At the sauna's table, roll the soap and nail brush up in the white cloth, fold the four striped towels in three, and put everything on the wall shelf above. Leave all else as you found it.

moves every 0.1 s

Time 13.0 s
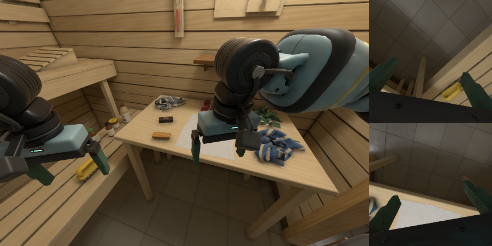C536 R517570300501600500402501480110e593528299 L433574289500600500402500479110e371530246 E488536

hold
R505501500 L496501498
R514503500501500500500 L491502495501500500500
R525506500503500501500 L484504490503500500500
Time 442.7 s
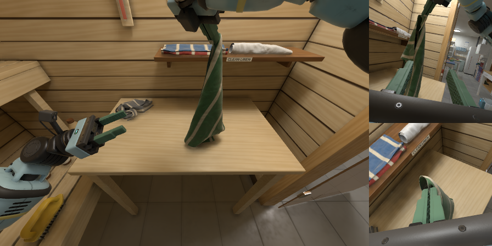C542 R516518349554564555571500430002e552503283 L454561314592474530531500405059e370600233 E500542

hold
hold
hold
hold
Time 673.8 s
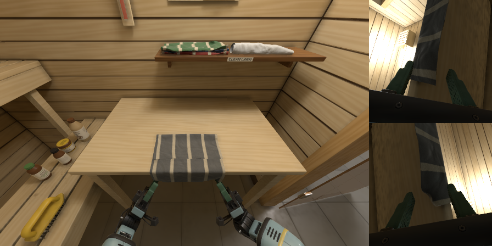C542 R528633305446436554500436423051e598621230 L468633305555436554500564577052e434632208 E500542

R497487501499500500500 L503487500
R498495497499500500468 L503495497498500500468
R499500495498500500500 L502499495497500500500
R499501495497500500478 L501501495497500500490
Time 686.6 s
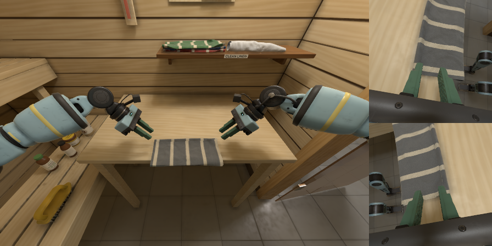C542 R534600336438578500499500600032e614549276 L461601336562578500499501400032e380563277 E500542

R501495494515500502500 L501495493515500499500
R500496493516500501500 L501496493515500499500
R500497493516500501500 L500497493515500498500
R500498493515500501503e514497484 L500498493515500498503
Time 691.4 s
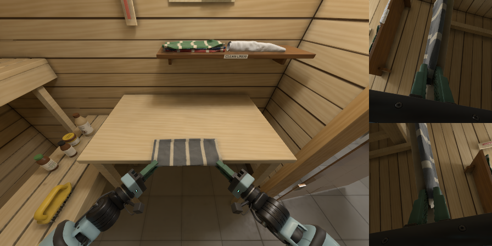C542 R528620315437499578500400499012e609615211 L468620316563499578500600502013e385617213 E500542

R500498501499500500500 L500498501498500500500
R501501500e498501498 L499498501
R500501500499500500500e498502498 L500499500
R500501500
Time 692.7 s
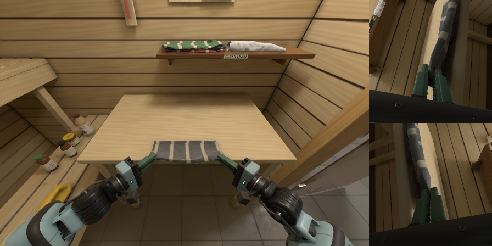C542 R528607317437514576500402518004e603619210 L468607317563514577500598482010e373604227 E500542

R500475515485500501500 L500476514485500500500
R500475517485501501500 L500476517485500500500
R500475518484501500500 L500475518485501500500
R500475517485500500500 L500475517485501500500
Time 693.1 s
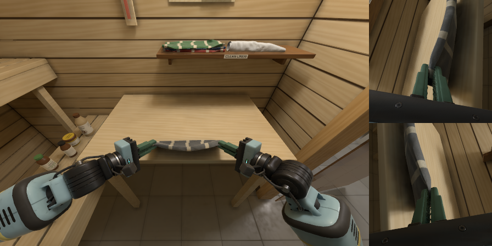C542 R528596324437531572500408539004e599620227 L468596324563530572500592461010e368590244 E500542

R500474515488500500500e506483547 L500474515487500500500
R500473513490500500500 L500472512490500500500
R501472512493500500500 L501471511493500500500
R500472511494500500500 L500471511495500500500
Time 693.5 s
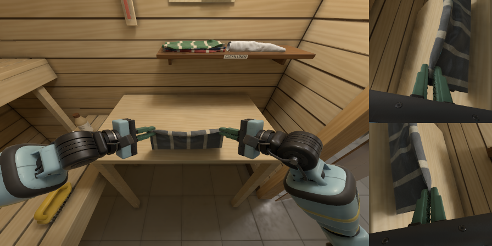C542 R528585330438540567500414551004e600613246 L468585330563540567500586449010e368580255 E500542

R500472511495500500500 L500471510495500500500e502480517
R499471510495500500500 L500472510495500500500
R500476507496500501500 L500477508496500500500
R500483505497500501500 L500483505497500500500
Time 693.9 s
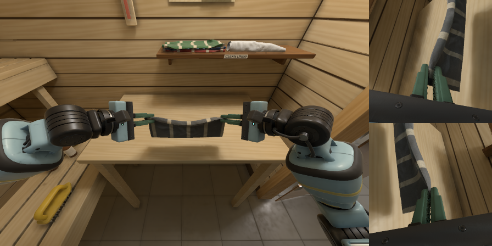C542 R528574333438544564500418557004e599606259 L468574333563544564500582443010e369572261 E500542

R500491503 L500490502
hold
hold
hold
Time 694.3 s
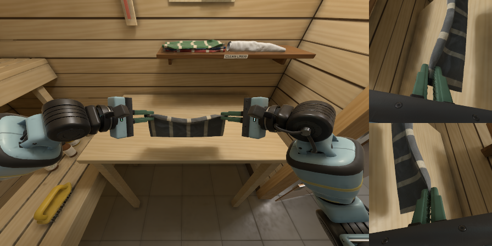C542 R528573334437545564500418558004e599605261 L468572334563545564500582443010e370571263 E500542

hold
hold
hold
hold
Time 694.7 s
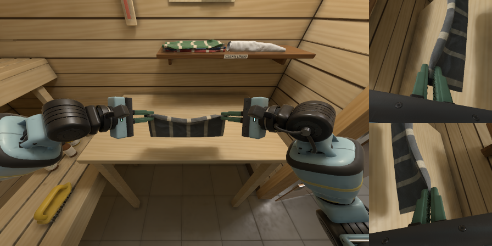C542 R528573334437545564500418557004e599605261 L468572334563545564500582443010e370571263 E500542

hold
hold
hold
R500493502 L500493502
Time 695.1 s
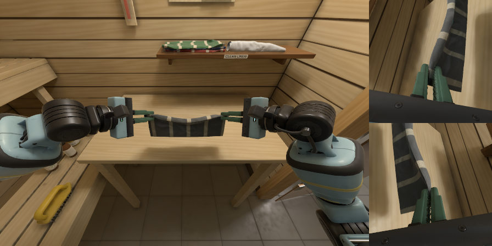C542 R528572334437545564500418558004e599605261 L468572334563545564500582443010e370571263 E500542

R500484504499499500500 L500484505499500499500
R500474506498499500500 L500474507
R500468508498500500500e493479526 L499468509498500500500
R500464510498500500500e491476527 L499465510498501500500e506480514
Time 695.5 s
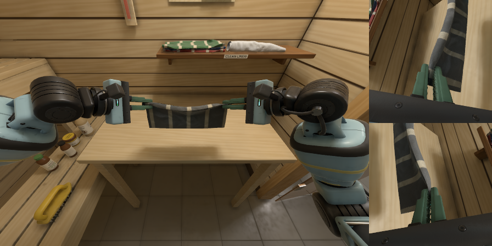C542 R528561337437546563500419559004e597598269 L468560337563546563500581441010e371567267 E500542

R500464510e492474526 L499465510498501500500e507479513
R500465510498500500500 L499465510498500500500
R499465510 L500465510
R499464511499500500500 L499464511
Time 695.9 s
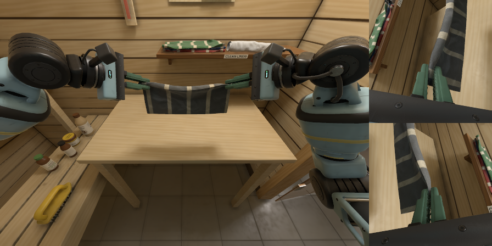C542 R528545342437548561499421561004e594586279 L467545342563547561500579439010e375559273 E500542

R500465511 L499464511499500499500
R500465511 L499465511
R500465511500500501500e489472515 L499465512500500500500
R500465511e488472514 L499465512
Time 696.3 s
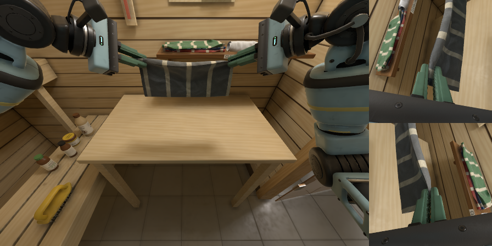C542 R528530347437548561500421562004e591573287 L467530347564548561500579438010e380551278 E500542

R499466512e489470513 L499465512
R499466512500500500500 L499466512
R499465513 L500465512
R499465513 L500465513e514475507
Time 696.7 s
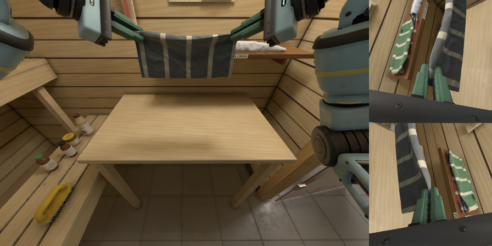C542 R527515352437548561499421562004e586559292 L467515352564548561500579438010e387542283 E500542

R499466513 L499465513
R499466513 L499465513
R499466513 L499466513
R499466513500500500500 L499466514
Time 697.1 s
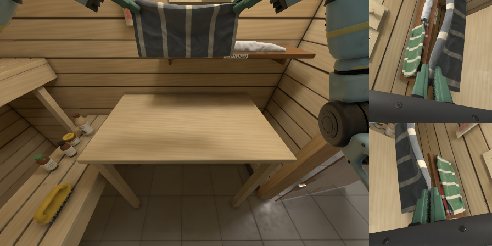C542 R527500358437548561499421562004e582544294 L466500358563548561500579438010e394531285 E500542

R499467513 L499467513
R499473511e485471499 L500473510
R499481508 L500481508
R499490505 L500490505
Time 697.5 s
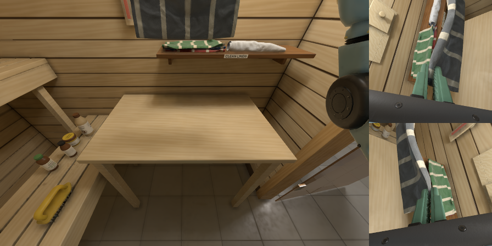C542 R527490362437548561499421562004e576531293 L466490363563548561500579438010e403522286 E500542

hold
hold
hold
hold
hold
